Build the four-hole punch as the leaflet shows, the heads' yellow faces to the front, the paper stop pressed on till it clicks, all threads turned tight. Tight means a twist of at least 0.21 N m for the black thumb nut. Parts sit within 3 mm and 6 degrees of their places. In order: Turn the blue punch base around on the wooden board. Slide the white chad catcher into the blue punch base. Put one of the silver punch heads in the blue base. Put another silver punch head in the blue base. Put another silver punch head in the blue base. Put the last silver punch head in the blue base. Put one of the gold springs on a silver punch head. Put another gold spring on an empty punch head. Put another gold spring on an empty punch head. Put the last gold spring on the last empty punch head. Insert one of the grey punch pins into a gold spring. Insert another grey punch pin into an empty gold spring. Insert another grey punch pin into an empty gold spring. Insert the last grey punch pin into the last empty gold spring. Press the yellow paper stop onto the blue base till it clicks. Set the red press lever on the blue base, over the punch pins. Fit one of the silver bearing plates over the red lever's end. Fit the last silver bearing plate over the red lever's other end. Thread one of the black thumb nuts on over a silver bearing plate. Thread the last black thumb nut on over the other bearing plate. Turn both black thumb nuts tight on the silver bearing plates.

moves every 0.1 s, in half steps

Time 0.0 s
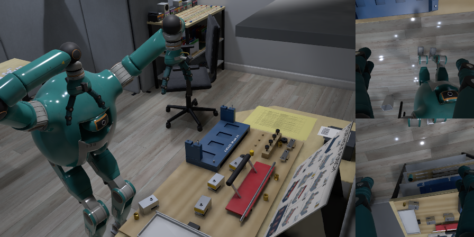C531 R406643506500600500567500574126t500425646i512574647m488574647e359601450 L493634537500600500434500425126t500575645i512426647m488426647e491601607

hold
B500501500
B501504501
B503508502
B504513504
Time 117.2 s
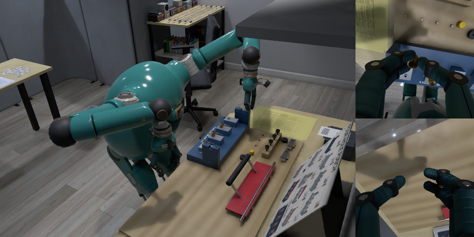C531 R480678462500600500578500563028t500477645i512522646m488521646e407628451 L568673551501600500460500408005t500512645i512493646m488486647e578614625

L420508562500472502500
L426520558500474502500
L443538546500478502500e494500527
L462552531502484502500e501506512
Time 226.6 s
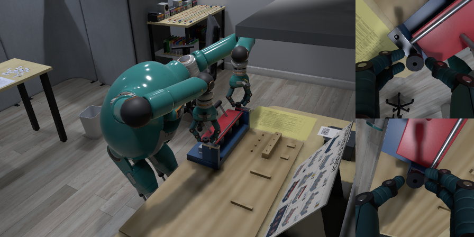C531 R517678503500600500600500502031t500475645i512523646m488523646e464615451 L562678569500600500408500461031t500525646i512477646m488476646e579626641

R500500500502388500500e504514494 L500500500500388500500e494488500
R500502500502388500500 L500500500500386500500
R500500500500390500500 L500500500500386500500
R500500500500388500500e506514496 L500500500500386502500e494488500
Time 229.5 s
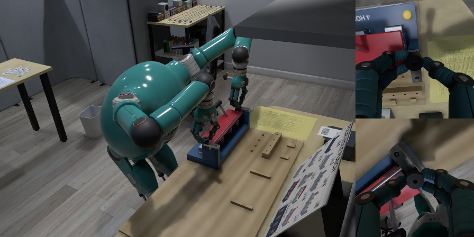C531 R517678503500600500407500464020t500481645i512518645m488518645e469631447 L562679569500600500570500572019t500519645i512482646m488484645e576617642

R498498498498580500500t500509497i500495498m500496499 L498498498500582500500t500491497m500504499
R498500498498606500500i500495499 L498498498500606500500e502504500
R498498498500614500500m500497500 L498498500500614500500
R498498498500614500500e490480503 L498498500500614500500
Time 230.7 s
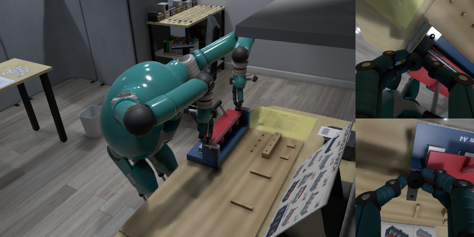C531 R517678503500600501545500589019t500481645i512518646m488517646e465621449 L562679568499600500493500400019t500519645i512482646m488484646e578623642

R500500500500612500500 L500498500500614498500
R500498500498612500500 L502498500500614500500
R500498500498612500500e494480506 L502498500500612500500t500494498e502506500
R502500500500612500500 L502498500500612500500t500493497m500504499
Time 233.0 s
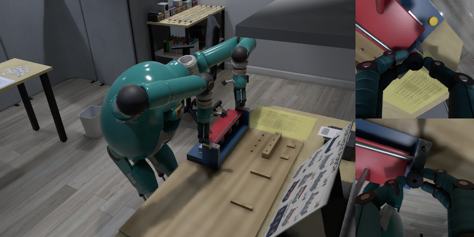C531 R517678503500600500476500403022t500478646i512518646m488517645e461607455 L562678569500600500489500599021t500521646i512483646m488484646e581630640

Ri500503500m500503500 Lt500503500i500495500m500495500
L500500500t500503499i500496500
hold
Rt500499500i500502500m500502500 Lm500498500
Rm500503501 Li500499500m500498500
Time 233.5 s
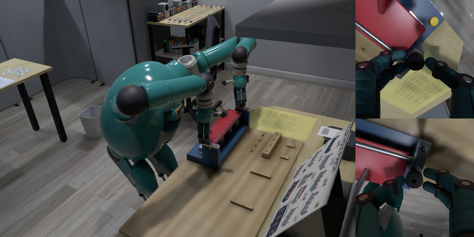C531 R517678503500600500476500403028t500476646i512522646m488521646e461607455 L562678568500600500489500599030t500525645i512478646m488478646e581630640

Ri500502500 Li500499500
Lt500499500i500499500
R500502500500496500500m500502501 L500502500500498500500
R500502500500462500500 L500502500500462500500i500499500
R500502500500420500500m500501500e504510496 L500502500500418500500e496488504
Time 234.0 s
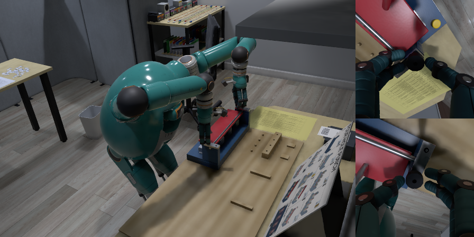C531 R517678503500600500495500400030t500476646i512523646m488523647e462608454 L562679569500600500470500595030t500524645i512477646m488477646e581630640

R500500500500396500500 L500500500500394500500
R500500500500388500500 L500498500500388500500
R500500500500388500500e505518492 L500500500500386500500
R500500500500388500500 L500500500500386500500
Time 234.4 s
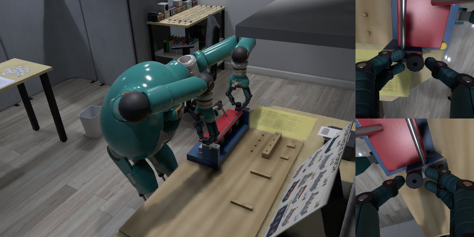C531 R517678503500600500569500428030t500476646i512523646m488523646e462611453 L562679568500600500410500543030t500524645i512477646m488477646e580628640

R500500500500388500500 L500500500500386500500e494484504
R500500500500388502500 L500500500500386500500
R500500500500388502500e506512496 L500498500500386500500
R500500500500388500500 L500500502500386500500
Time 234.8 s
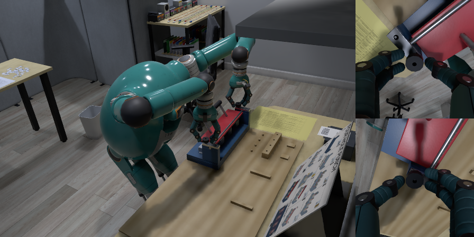C531 R517678503500600500600500503030t500476646i512523646m488523646e464615451 L562679569500600500408500461030t500524645i512477646m488477646e579625641

R500500500500388500500 L500500500500386500500
R500500500500388500500 L500500500500388500500e494486502
R500500500502388500500 L500500500500388500500
R500500500500390500500e504514496 L500500500500386500500
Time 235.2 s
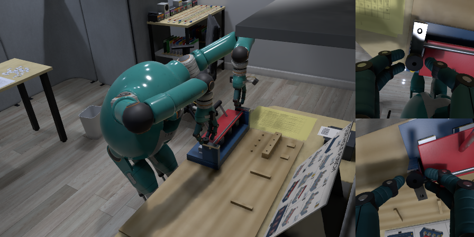C531 R517678503500600501566499575030t500476646i512523646m488523646e465619450 L562679569500600500466500406030t500524645i512477646m488477646e578623642

R500500500500388500500 L500500500500386500500
R500500500500388502500 L500500500500386500500
R500500500500388502500e506514496 L500500500500386500500e496488500
R500500500500388500500 L500500500500386500500
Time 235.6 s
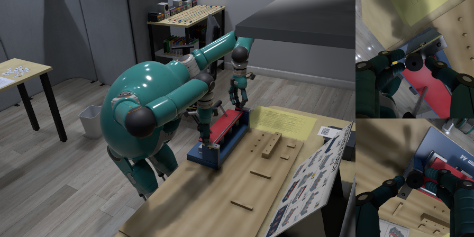C531 R517678503500600500490500599030t500476646i512523646m488523646e466622449 L562678568500600500548500412030t500524645i512477646m488477646e578622642

R500500500500388500500 L500500500500388500500
R500502500500388500500e504516496 L500502500500386500500e496490500
R500500500500388500500 L500500500500386500500
R500500500500388500500 L498498500500386500500
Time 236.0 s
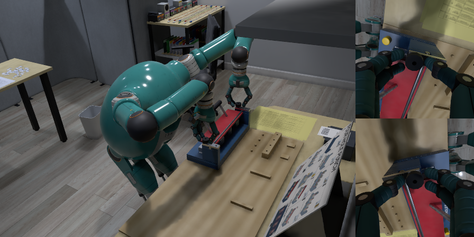C531 R517678503500600500420500560030t500476646i512523646m488523646e467626448 L562679569500600500597500477030t500524645i512477646m488477646e577619642

R500500500500388500500e506516498 L500500500500386502500e494490500
R500500500502388500500 L500500500500386502500
R500500500502388500500 L500500500500386500500
R500500500500390500500e508514499 L500500500500390500500
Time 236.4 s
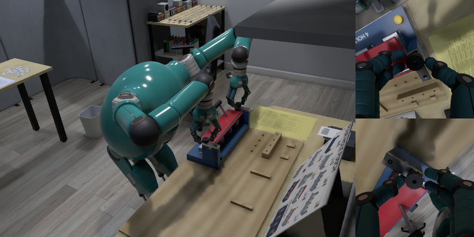C531 R517678503500600501402500482030t500476646i512523646m488523646e468630447 L562679569500600500583500556030t500524645i512477646m488477646e576618642

R500500500500424500500 L500500500500424500500
R500500500500468500500 L500500500500468500500
hold
hold
Rt500503500i500499501m500498500 Lt500498500i500502500m500501500
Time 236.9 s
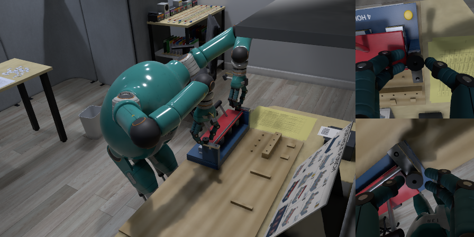C531 R517678503500600500409500459030t500476646i512523646m488523646e469631447 L562679568500600500567500574030t500524645i512477646m488477646e576617642

Rt500511500i500490501m500489500 Lt500490500i500510500m500510500
Rt500503499i500499500m500498500 Lt500498500i500501500m500501500
Rt500505498i500497499m500497499 Lt500496498i500503499m500503499
Rt500507496i500498498m500498498 Lt500494497i500503498m500503498
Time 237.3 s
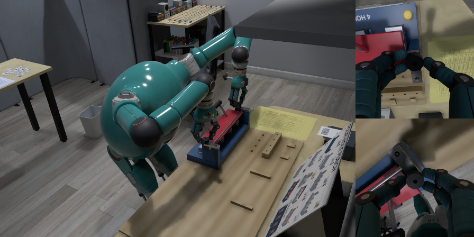C531 R517678503500600500409500459023t500479645i512519646m488519646e469631447 L562679569500600500567500574023t500521645i512481646m488481646e576617642

Rt500508497i500496498m500496498 Lt500492497i500505498
Rt500510497i500494499m500495499 Lt500491498i500505499m500505499
Ri500495499m500495499
R498498498500504500500 L498498498500502500500i500504499m500504499
R498500498500538500500 L498498498500538500500t500492497i500505499m500504499
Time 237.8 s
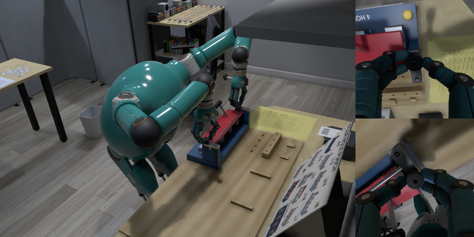C531 R517678503500600500408500460020t500480645i512517646m488517646e469631447 L562679569500600500567500574019t500519645i512483645m488483645e576617642

R498500498500580500500 L498500498500582500500
R498498500498606500500e492480503 L498500498500608500500t500491497e502506498
R498498500498612500500 L498498498500614500500
R498498500500614500500 L498498500500616500500
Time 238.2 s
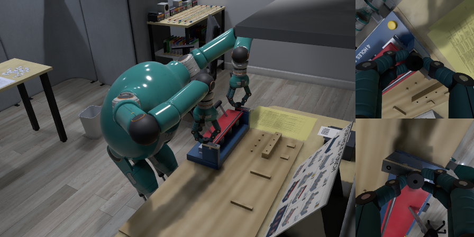C531 R517678503500600500404500527020t500480645i512517646m488517646e468628447 L562679569500600500599500514018t500519645i512483646m488484645e576618642

R498500500500614500500e490478503 L498500500500616500500
R498500500500612500500 L498500500500616500500
R498498500500612500500 L498498500500614500500e504506500
R498498500500612500500 L500498500500614500500
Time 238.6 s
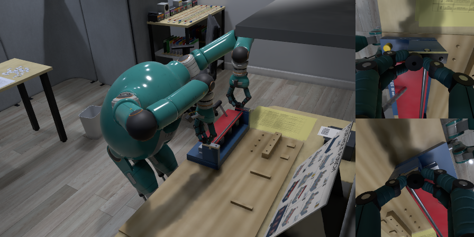C531 R517678503500600500455500589020t500480645i512517646m488517646e466624448 L562679569500600500576501435018t500519645i512483646m488483645e577621642

R498498500500612500500 L500500500500614500500
R500500502500612500500e494480506 L500500500498614500500t500491497i500506498m500506499e502506500
R500498502498612500500 L500498500498612500500
R500498502498614500500 L500498502500614500500
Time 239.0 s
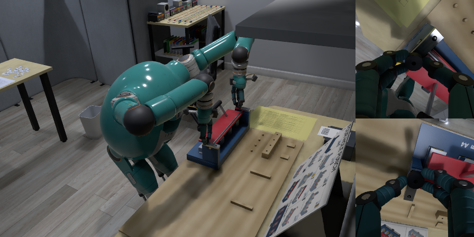C531 R517678503500600500535500594020t500481645i512517646m488517646e465620449 L562679568500600500503500400018t500518645i512483646m488483646e578622642

R500500502500612500500e492482505 L500500500500614500500
R500498500500612498500 L500500500500614500500e502504500
R502498500500612498500 L502498500498614500500
R502500500500612500500 L502498500498614500500
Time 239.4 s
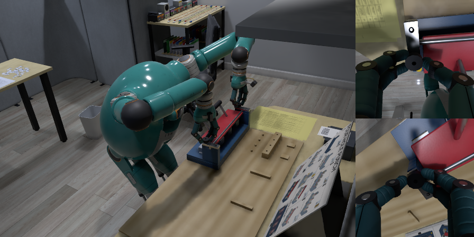C531 R517678503500600500593500537020t500481645i512517646m488517646e464617450 L562679569499600500428500431018t500519645i512483646m488484646e579624641

R502498500500612500500 L502500500500614500500
R502498500500612500500e495478508 L502500500500614498500e502506498
R502498500500612500500 L502498500500612500500
R502498498498612500500 L502498498500612500500
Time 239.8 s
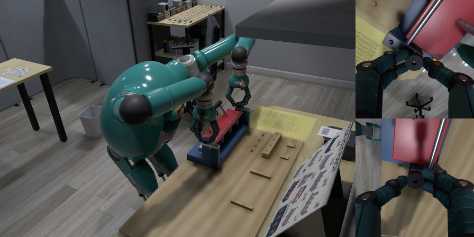C531 R517678503500600501590500457020t500481645i512517646m488517646e463613452 L562679569500600500400500507018t500519645i512484646m488484646e580626641

R502498498498612500500e495480508 L502500498500614500500
R502498498500614500500 L502498498498616500500e502508500
R500498498500614500500 L502498498498614500500
R500498498500612500500 L502498498500612500500
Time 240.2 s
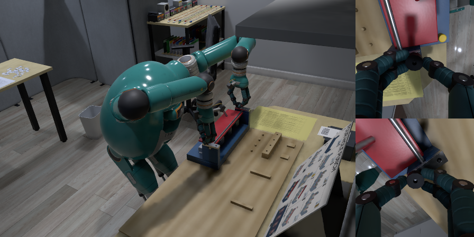C531 R517678503500600501530501404020t500480645i512517646m488517646e462609454 L562679569500600500439500579018t500519645i512484646m488484646e580629641

R500498498498610500500e495480510 L502498498500610500500e504506496
R500498496498576500500 L500498498500578500500
R500498498500532500500 L500498498
L500498496500506500500
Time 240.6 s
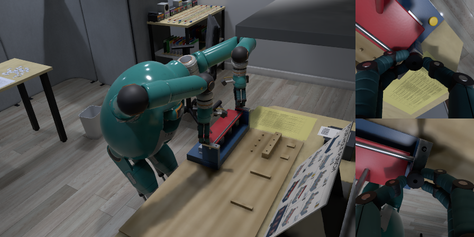C531 R517678503500600500476500403020t500480645i512517646m488517646e462607455 L562679569500600500489500599018t500519645i512484646m488484646e581630640

hold
L500500500i500504499
hold
hold
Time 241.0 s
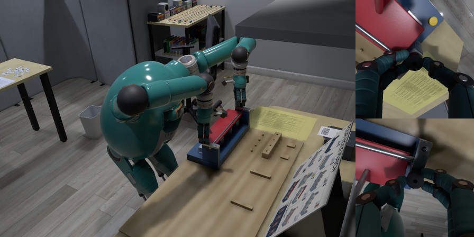C531 R517678503500600501476500403020t500480645i512517646m488517646e462607455 L562679569500600500489500599018t500519645i512484646m488484646e581630641

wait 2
Rt500504498i500498499m500498499 Lt500495498i500502499m500502499
Rt500499500i500501500m500501500 L500498498t500501500i500499500m500499500
Rt500498500i500502500m500502500 Lt500502500i500498500m500498500
Rt500498500i500503500m500503500 L500498498t500503500i500497500m500497500
Rt500497500i500504500m500504500 Lt500503500i500496500m500496500
Lt500503500i500496500
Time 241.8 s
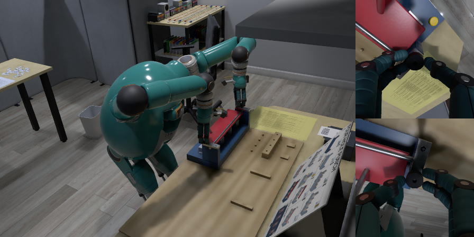C531 R517678503500600500476500403026t500477646i512520646m488520646e461607455 L562679569500600500489500599024t500523646i512481646m488481646e581630640

hold
Ri500502500m500502500 Lt500501500i500498500m500497500
Li500498500
R500502500m500501501 L500502500
R500502500500472500500m500501501 L500502500500472500500
R500502500500426500500 L500502500500426500500
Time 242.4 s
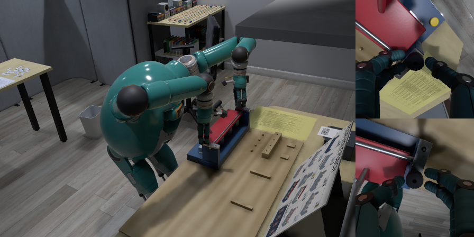C531 R517678503500600500483500401031t500475646i512523646m488523647e462607455 L562679569500600500481500598030t500525646i512477646m488477646e581630640

R500500500500398500500 L500500500500396500500
R500500498500390500500e503514492 L500500500500388500500i500500501e494488502
R500500500500388500500 L500500500500386500500
R498500500500388500500 L500500500500386500500
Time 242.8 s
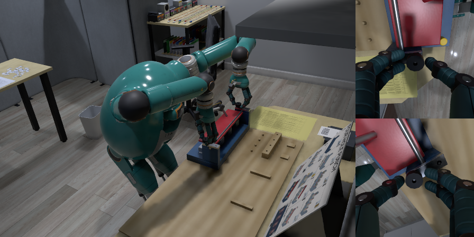C531 R517678503500600500558500418031t500475646i512523646m488523647e463611453 L562679569500600500417500556030t500525646i512477647m488477646e580628641

R498502500500388500500e503518492 L500500500500386500500m500499500e494486502
R500500500500388500500 L500500500500386500500
R500500500500388500500 L500498500500386500500
R500500500500388502500e506516494 L500500500500386500500
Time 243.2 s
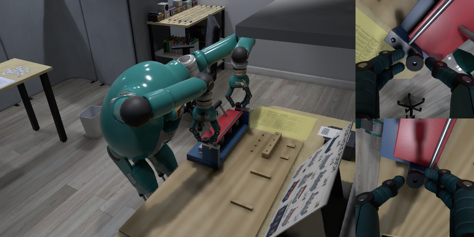C531 R517678503500600500599500487031t500475646i512523646m488523647e464615451 L562679569500600500403500476031t500525646i512477647m488477646e579626641

R500500500500386502500 L500500500500386500500
R500500500502386500500e504514496 L500500500500386500500e494486502
R500500500502388500500 L500500500500388500500
R500500500500388500500 L500500500500386500500
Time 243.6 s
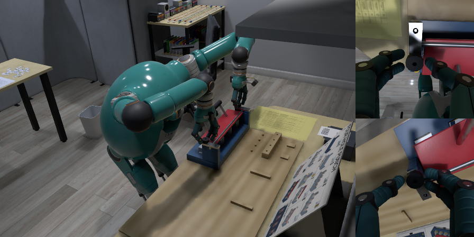C531 R517678503500600501576500565031t500475646i512523646m488523647e464619450 L562679569500600500453500412031t500525646i512477647m488476646e579624641

R502500500500388500500e508514497 L500500500500386500500
R500500500500388500500 L500500500500386500500
R500500500500388500500 L498500500500386500500e494486500
R500502500500388500500 L498500500500386500500
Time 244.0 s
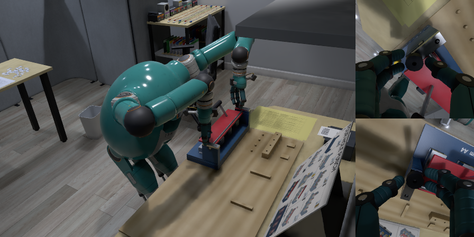C531 R517678503500600500504500600031t500475646i512523646m488523647e466622449 L562679569500600500535500406031t500525646i512477647m488476646e578622642

R500500500500388500500e506514498 L500500500500388500500
R500500500500388500500 L502500500500386500500
R500500500500388500500 L500500500500386500500e496490500
R500500500500388500500 L500500500500386500500
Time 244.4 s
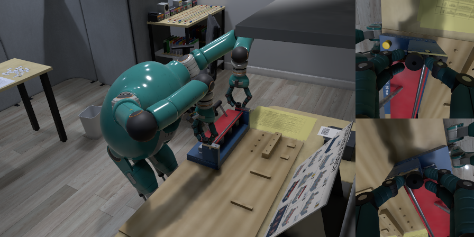C531 R517678503500600500430500571031t500475646i512523646m488523647e467626448 L562679569500600500593500463031t500525646i512477647m488476646e577620642

R500500500500388500500 L500500500500386500500
R500500500500388500500e506514498 L500500500500388502500e494488500
R500500500500388500500 L500500500500386502500
R500500500500388500500 L500498500500386500500
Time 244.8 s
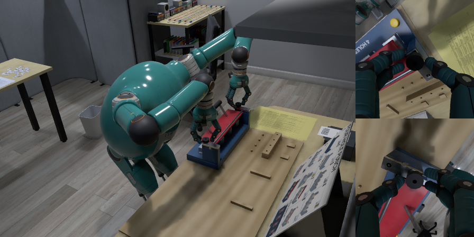C531 R517678503500600500400500496031t500475646i512523646m488523647e468630447 L562679569500600500590500544031t500525646i512477647m488476646e576618642

R500500500500416500500 L500500500500416500500
R500500500500462500500e498500498 L500500500500460500500
hold
hold
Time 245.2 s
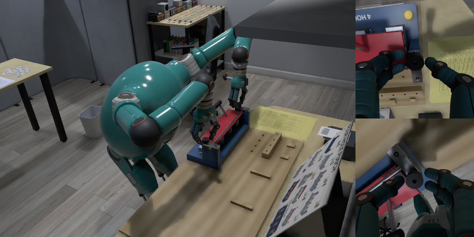C531 R517678503500600500409500459031t500475646i512523646m488523647e469631447 L562679569500600500566500575031t500525646i512477647m488476646e576617642

Rt500501500m500499500 Lt500499500i500502500
Rt500510500i500492501m500490500 Lt500490500i500510500m500509501
Rt500502499i500500501m500498499 Lt500489500i500511500m500511501
Rt500505498i500497499m500496498 Lt500494500i500506500m500511500
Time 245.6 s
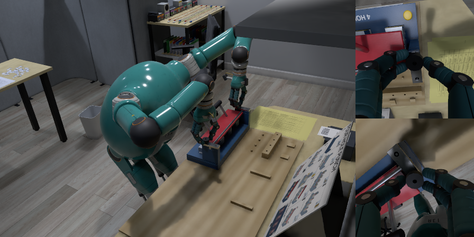C531 R517678503500600500408500460024t500478646i512520647m488519647e469631447 L562679569500600500567500574019t500520647i512483648m488483648e576617642

Rt500507497i500497498m500497498 Lt500501499
Rt500506498i500497498m500497499 Lt500494498i500504498m500503498
Rt500507498i500497499 Lt500489496i500507497m500505497
Rm500497499
Rt500508497i500497499m500496499
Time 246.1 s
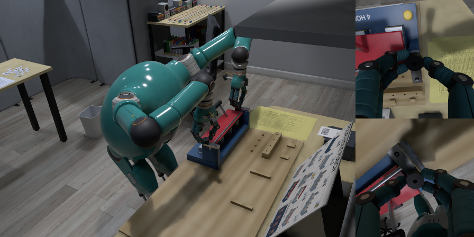C531 R517678503500600500408500460021t500480645i512517645m488518645e469631447 L562679569500600500567500574018t500519646i512484647m488484647e576617642

R498500498500528500500 L500500498500530500500
R498500498500572500500t500509497i500496499m500495499 L500500498500574500500e502502500
R498500498500584500500i500497500 L500500500500584500500
R498500500500562500500 L498500498500564500500t500489496i500508497m500506498
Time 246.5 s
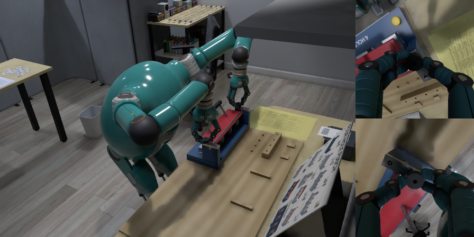C531 R517678503500600500400500503020t500480645i512516645m488517646e468630447 L562679569500600500593500537018t500519646i512484647m488483647e576618642

R498500500500544502500m500494499 L498500498500544500500m500507498
R498500500500540502500 L500500500500538500500
R498500500500538500500 L500498500500538500500t500488496i500509497m500507498
R498500500500538500500e494486502 L498498500500538500500
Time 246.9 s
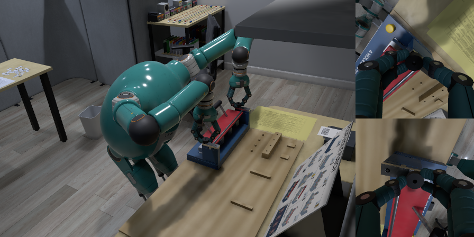C531 R517678503500600500405500531019t500480645i512516645m488517646e468629447 L562679569500600500600500509018t500519646i512484647m488484647e577619642

R498500500500556500500m500495498 L498500500500556500500e500500500
R498500500500586500500 L498500500498586500500
R498500500498606500500t500507498i500499500m500496499 L498500498500608500500
R498500500498610500500t500508497i500498499m500495498 L500500500500614500500e504508498
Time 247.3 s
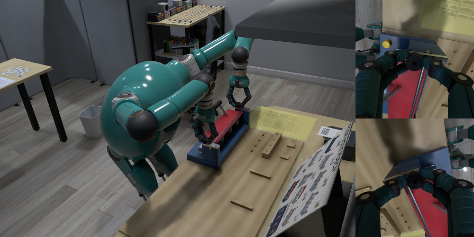C531 R517678503500600500443500582020t500480645i512516645m488517646e467625448 L562679569500600500585501447018t500519646i512484647m488484647e577620642

R500500500500612500500t500509497i500497499 L500498500500614500500
R500500500500612498500t500510497m500494498e490478505 L500498500500612500500
R500498500500612500500t500509498m500495499 L500500500500614500500
R498498500500612500500t500506499i500499500m500496499 L500500500498614500500e502508502
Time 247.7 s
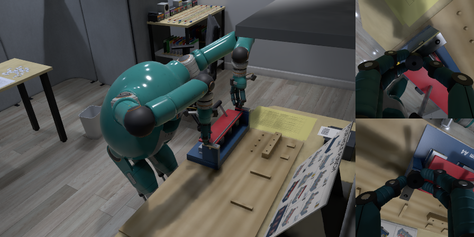C531 R517678503500600500521500598019t500481645i512516645m488518646e465622449 L562679569500600500517500401018t500519646i512484647m488484647e578622641

R500500500500612500500 L500500500498614500500
R500500502498612500500 L500498500500614500500
R500500500498612500500t500506498i500498499e496480506 L500498500500614498500e502506498
R500500500500612500500 L502498500500614500500
